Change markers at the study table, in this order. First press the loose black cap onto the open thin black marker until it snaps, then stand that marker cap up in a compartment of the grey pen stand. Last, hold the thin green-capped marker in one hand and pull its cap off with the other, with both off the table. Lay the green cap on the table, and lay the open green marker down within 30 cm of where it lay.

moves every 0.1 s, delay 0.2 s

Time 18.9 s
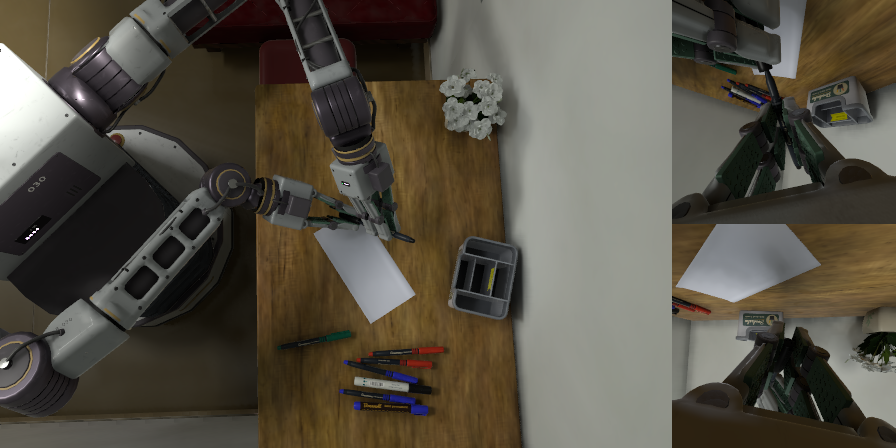C581 R506761295589544486527476593011e388719229 L520746289531570436566533567010e465739414

R508489495
R507490495
R507489495
R508488494e501497505
R510487493
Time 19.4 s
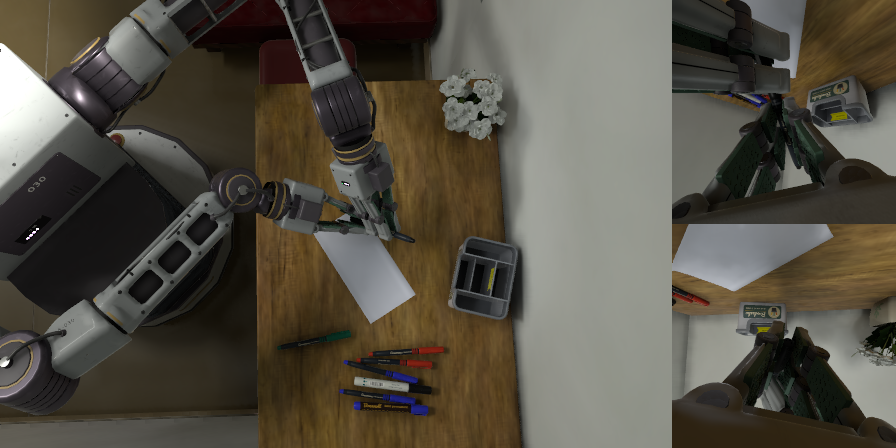C581 R511757293589544486527476593011e389719230 L520746289531570435566533567010e465739414

R510486493
R510487492
R509487492
hold
hold
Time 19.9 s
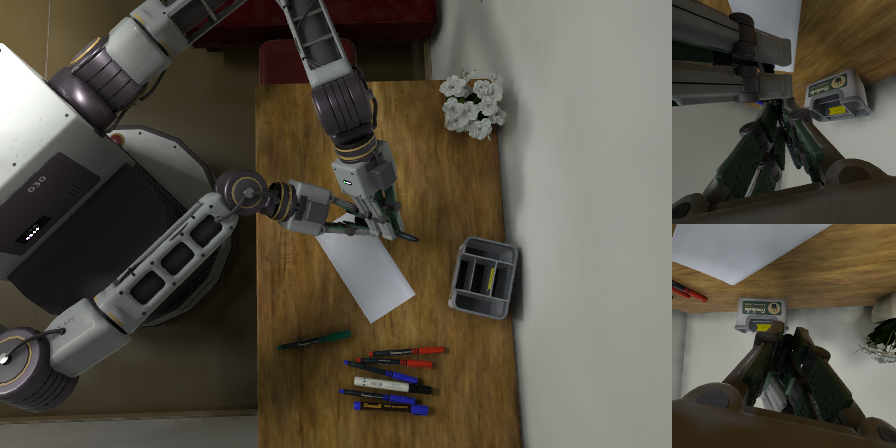C581 R513755292588545487526476593012e389718231 L521744289533568435567532567010e465739414

hold
R505492494
R503493495
R500496497
R497498499
R495501501
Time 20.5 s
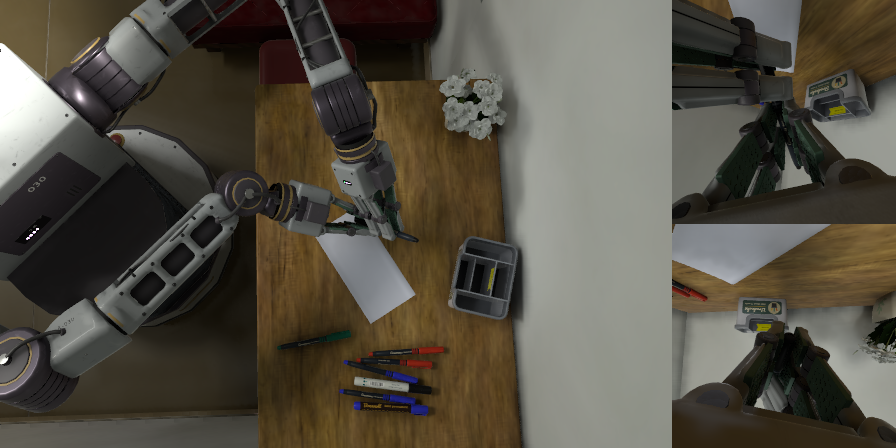C581 R513755292588545487526476593011e389718231 L521744289533568435567532567010e465739414

R493502502
R493502502
R494502503
hold
hold
